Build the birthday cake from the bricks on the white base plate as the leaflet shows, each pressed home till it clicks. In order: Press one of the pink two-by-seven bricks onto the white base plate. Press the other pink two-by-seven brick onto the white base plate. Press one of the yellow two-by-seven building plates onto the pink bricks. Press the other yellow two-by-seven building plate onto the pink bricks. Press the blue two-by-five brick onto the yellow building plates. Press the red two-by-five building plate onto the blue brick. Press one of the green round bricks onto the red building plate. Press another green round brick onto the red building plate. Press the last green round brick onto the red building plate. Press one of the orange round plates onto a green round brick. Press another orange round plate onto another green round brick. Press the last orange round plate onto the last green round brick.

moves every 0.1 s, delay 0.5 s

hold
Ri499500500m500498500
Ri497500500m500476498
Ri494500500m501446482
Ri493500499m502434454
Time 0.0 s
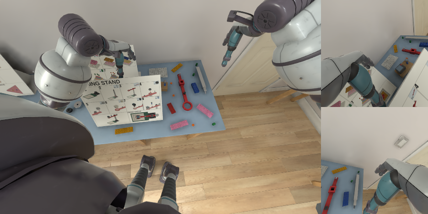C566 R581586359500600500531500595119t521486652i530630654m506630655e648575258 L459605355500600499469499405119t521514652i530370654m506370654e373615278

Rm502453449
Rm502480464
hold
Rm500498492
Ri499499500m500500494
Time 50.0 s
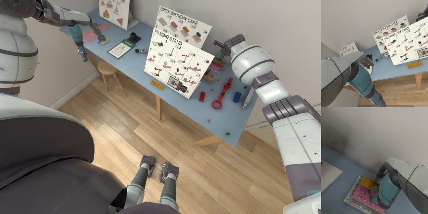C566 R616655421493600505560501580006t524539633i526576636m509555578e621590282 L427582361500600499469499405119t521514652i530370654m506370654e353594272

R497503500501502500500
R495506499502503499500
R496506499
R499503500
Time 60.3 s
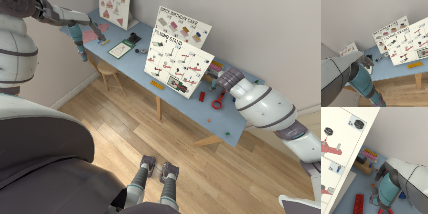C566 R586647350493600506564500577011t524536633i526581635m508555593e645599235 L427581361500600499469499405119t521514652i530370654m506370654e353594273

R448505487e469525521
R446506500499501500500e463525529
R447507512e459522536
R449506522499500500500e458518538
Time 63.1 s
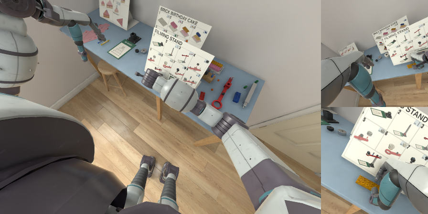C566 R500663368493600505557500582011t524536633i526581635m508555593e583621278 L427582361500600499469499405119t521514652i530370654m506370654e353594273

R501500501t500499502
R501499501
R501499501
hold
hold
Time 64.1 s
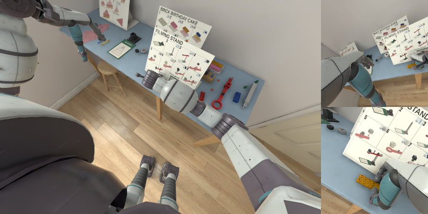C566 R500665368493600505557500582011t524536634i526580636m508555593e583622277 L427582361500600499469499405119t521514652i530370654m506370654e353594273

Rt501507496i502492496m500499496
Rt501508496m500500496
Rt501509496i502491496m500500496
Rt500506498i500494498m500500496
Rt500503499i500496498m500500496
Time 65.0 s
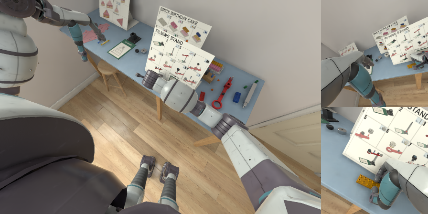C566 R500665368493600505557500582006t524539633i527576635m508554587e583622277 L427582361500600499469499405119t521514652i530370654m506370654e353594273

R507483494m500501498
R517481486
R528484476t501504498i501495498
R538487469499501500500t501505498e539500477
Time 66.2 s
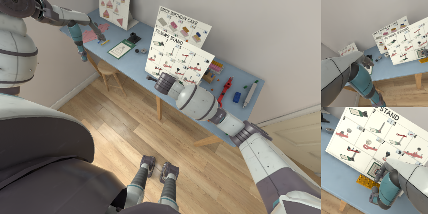C566 R522653350493600506557500582006t524539633i526576636m508555579e609619262 L427581361500600500469500405119t521514652i530370654m506370654e353594273

R546496468e542478456
R549495476e541472459
R552495488
R552494506t501508497i502492496m500501499
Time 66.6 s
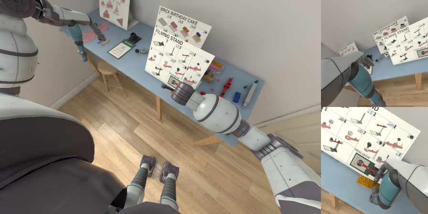C566 R541651336493600505557500582006t524539634i527576636m508555579e627614245 L427582361500600500469500405119t521514652i530370654m506370654e353594273

R548495522t501507497i502493496
R544494534t501508497i502492496e514479500
R540494540500501500500t501509496i501491495e510483508
R538493543e506487512
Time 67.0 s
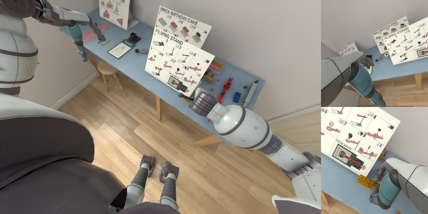C566 R561649325493600505557500582006t524539634i526576636m508555579e644603228 L427581361500600500469500405119t521514652i530370654m506370654e353594273

R538494543501501500500e503490513
R538494542501501500500e502491514
R538494542e501492516
R537494542501501500500e499494518
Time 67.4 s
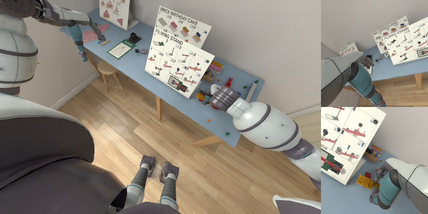C566 R580647334493600505557500582007t524539634i527576636m508556578e650594226 L427581361500600500469499405119t521514652i530370654m506370654e353594273

R537494542e498494519
R536495543501501500500e495495522
R534496546e493496525
R527499548501501499500e488499531
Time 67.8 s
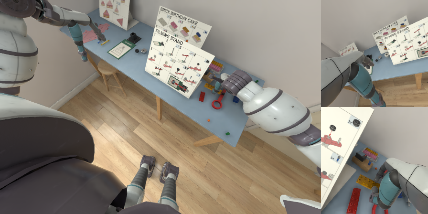C566 R596644352493600504558501581007t524539634i526576636m508556578e651590233 L427582361500600499469499405119t521514652i530370654m506370654e353594273

R519504551e483503537
R508508554501501499500e477505542
R499514554e472506545
R491516552e469506544
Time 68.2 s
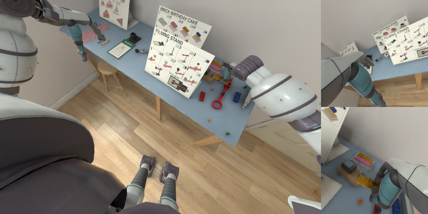C566 R611642370492600504559501581007t524539634i526576636m508556578e649588242 L427581361500600500469499405119t521514652i530370654m506370654e353594273

R488518548e468506542
R489519538e471505533
R492518525e479505521
R495513513
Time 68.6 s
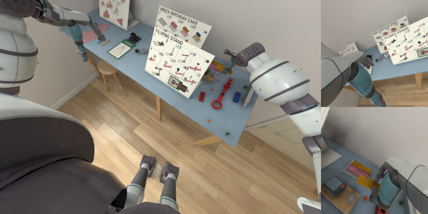C566 R618644391492600504560501580007t524539634i526576636m508556578e640589259 L427581361500600499469499405119t521514652i530370654m506370654e353594273

hold
R499502500t501508496i502493496
Rt500505498i501495498
Rt500504498i501496498
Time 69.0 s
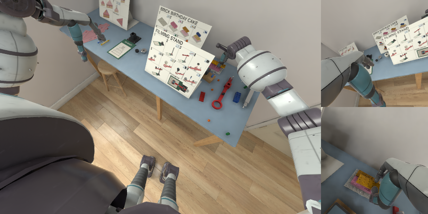C566 R615651409492600504560501580007t524539634i526576636m508556578e629590273 L427582361500600499469499405119t521514652i530370654m506370654e353594273

hold
hold
R498502498500502500500
R496503497500504501500
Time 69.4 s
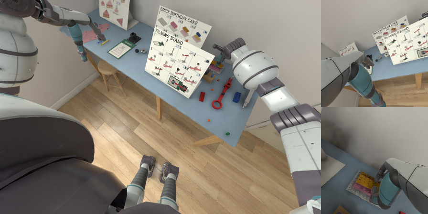C566 R614654412493600505560500580007t524539634i527576636m508556578e628591274 L427581361500600499469499405119t521514652i530370654m506370654e353594273

R496507497
R499508499
R500509500
R500506501
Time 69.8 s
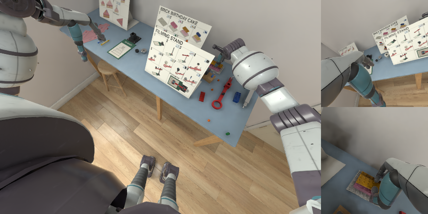C566 R613654411493600505561500579007t524538633i527576636m508556578e628592274 L427581361500600499469499405119t521514652i530370654m506370654e353594273

R500504501
hold
Rt501505498i501495498
Ri501496498
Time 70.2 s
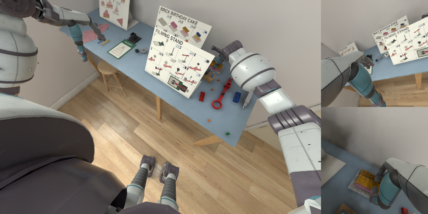C566 R613657411492600506563501578007t524538633i527576636m508556578e627593274 L427581361500600499469499405119t521514652i530370654m506370654e353594273

R500501500t501506498i501494498
R500500500t501507497i501494497
R500498500t501508497i501493497
Rt501507497
R500499501t500504498i500496498
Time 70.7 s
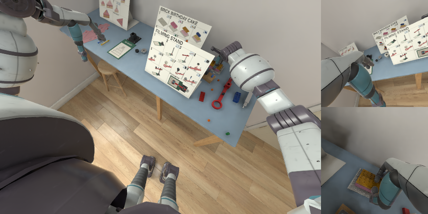C566 R613658411492600506563500578007t524538633i527576635m508556578e626593274 L427581361500600499469499405119t521514652i530370654m506370654e353594273

R500501500
R500502500
R500503500
hold
Rt501505498
Rt501506498i501495498
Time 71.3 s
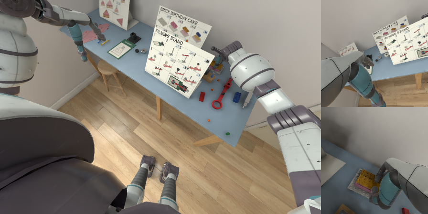C566 R613657411492600506563501578007t524538633i526576635m508556578e626593274 L427581361500600499469499405119t521514652i530370654m506370654e353594273

Ri501494498
Rt501507497i501493497
Rt501506498i501495498
Rt500502499i500498499
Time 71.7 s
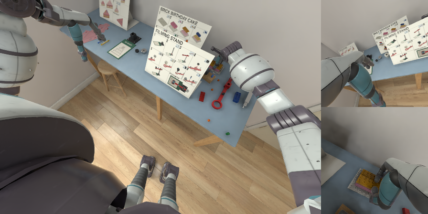C566 R613658411492600506563500578007t524538633i526575635m508556578e626594274 L427581361500600499469499405119t521514652i530370654m506370654e353594273

Rt500499500i500501500
hold
Rt500498500i500502500
hold
Rt500497500i499503500
Rt500497501i499504501
Rt500497501
hold
R500500500t500498500
R500497500
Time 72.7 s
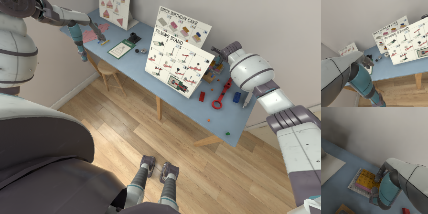C566 R613658411492600506563500578009t524537633i527576635m508556578e626594274 L427581361500600499469499405119t521514652i530370654m506370654e353594273

R500495501t501500500
R498494503t500502500i500501500m500499503
R495495503500500499500m500499507
R495497502t500502500m500500507
R498499501m500500507
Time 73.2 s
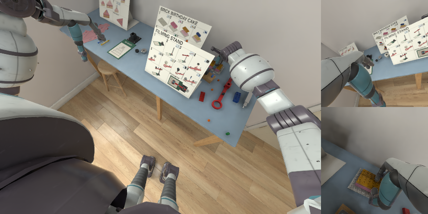C566 R613658411492600506563501578013t524534633i526579635m508556578e626594274 L427581361500600499469499405119t521514652i530370654m506370654e353594273

Rm500500507
Rm500499506
Rt500501500i500498500m500499504
Rt500504500i501495500
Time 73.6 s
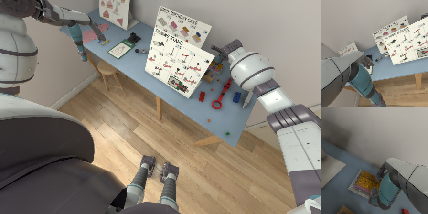C566 R611655412493600506563500578012t524535633i526581635m508555583e626593275 L427581361500600499469499405119t521514652i530370654m506370654e353594273

Rm500500501
Ri501495500
Rt500502500i500496500
Rt500502500
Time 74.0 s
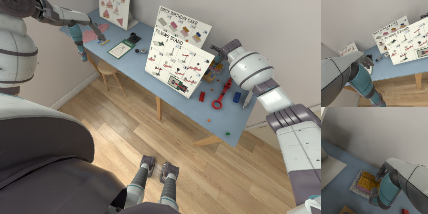C566 R611655412493600506563500578011t524536633i526581635m508555591e626593275 L427581361500600499469499405119t521514652i530370654m506370654e353594273

Rt500503500i500498500
Rt500501500
Rt500501499i500497499m500500499
Rt500501500i500499500m500500501
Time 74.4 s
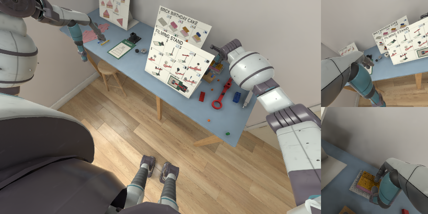C566 R611655412493600506563500578004t524540633i527575635m508554593e626593275 L427581361500600499469499405119t521514652i530370654m506370654e353594273

R500501500t500501500i500499500m500500501
R500503500t500502500i500501500m500500501
R500506500i500501500
R500508500
R500510500
R500513499
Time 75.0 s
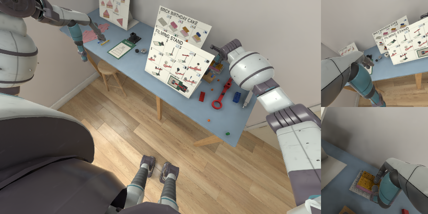C566 R611655412493600506563500578000t524542633i527571635m508554592e626593275 L427581361500600499469499405119t521514652i530370654m506370654e353594273

R500518499t500500501
R500523499t500500501i500500501m500500499e496504501
R500528499t500502500i500497500m500500497
R500532499t501505499i501494499m500499496
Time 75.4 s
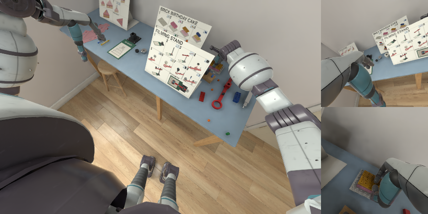C566 R612657412493600506563500578000t524544633i527572635m508554593e625594275 L427581361500600500469499405119t521514652i530370654m506370654e353594273

R500534499t501507499i501493499m500500496
Rm500500496
R498528497m500500496
R498520497m500500496
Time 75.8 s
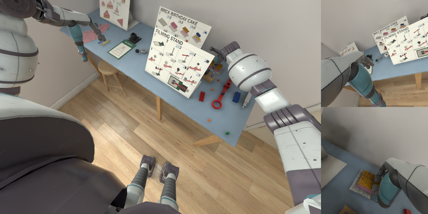C566 R612658414493600507563499578000t524544631i527572633m508554593e625594277 L427582362500600500469500405119t521514652i530370654m506370654e354594274

R497511497
R497502497i500497502m500500496
R498495498t500499503i500498502m500500496
R499495499t499493505i499505504m500498506
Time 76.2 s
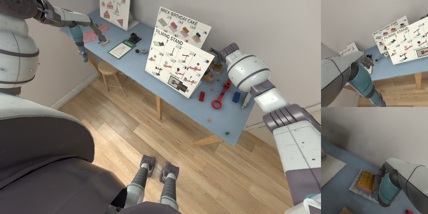C566 R613660415493599508563498578000t525551627i528568630m509554587e625595277 L427582362500600500469500405119t521514652i530370654m506370654e354594274

Ri499506504m500498507
Ri499504502m500500508
R500500499m500502505
Rm500501502
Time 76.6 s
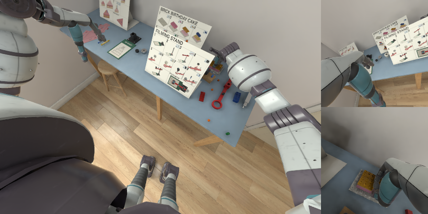C566 R611658412493600507563499578000t525551629i528567632m509554583e625594275 L427582361500600499469499405119t521514652i530370654m506370654e353594273

Rm500501502
R500499500t500498500i500502500 L500500500
R500496500t500495500i499505500
R500494500t500492500i499508500
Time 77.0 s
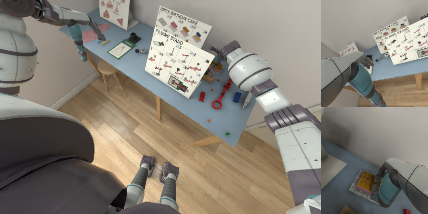C566 R611657412493600506563500578000t524545633i527573636m509553590e625594275 L427581361500600500469500405119t521514652i530370654m506370654e353594273

R500493500i499506500
R500491499500499500500
R502489495500496500500
R504490489500493500500
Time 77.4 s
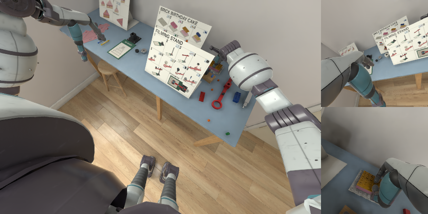C566 R611657412493600506563500578000t524543633i527574635m509554592e625594275 L427581361500600500469499405119t521514652i530370654m506370654e353594273

R507494482500488499500
R510497477499484499500
R511500474499482500500
R511500474499481500500
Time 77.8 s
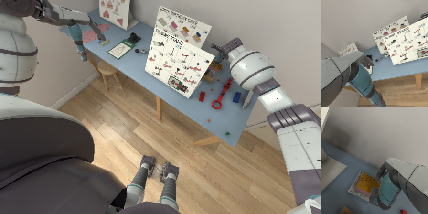C566 R612652411493600506561499579010t524536633i526580636m509554593e627592274 L427581361500600499469499405119t521514652i530370654m506370654e353594273

R511501473499481500500e525489472
R511501473499481500500e524487473
R512501473499481501500
R512501473499480501500
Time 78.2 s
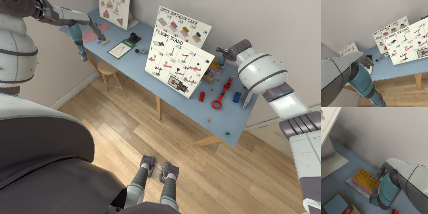C566 R615650403494600504544499590011t524536633i526581636m509554593e636590264 L427581361500600500469500405119t521514652i530370654m506370654e353594273

R512501473499480501500
R512501473499481501500
R512501473499481501500
R511500474499481501500
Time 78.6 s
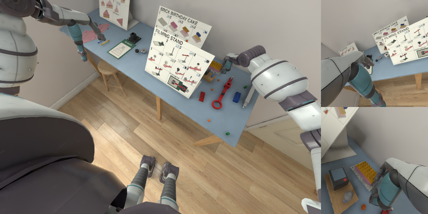C566 R620650392495600502517499598011t524536633i526581636m509554593e646586253 L427581361500600499469500405119t521514652i530370654m506370654e353594273

R511500474499481501500
R512500474499481501500
R512501473499481501500
R511501474499481501500e507493488
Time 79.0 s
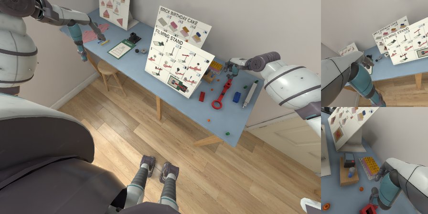C566 R624650380495600500489500599011t524536633i526581636m509554593e652581243 L427581361500600499469500405119t521514652i530370654m506370654e353594273

R511501473498481501500
R511500474498480501500
R512500474498480502500
R511501473498481502500
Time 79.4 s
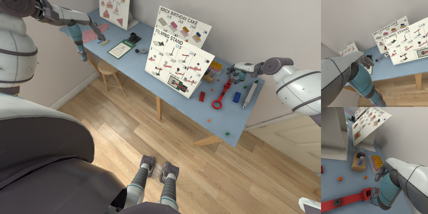C566 R629650369495600498463500593011t524536633i526581636m509554593e656578236 L427581361500600499469499405119t521514652i530370654m506370654e353594273

R511501473499481502500
R511502474499481501500
R511505476498482501500
R509510479498485501500
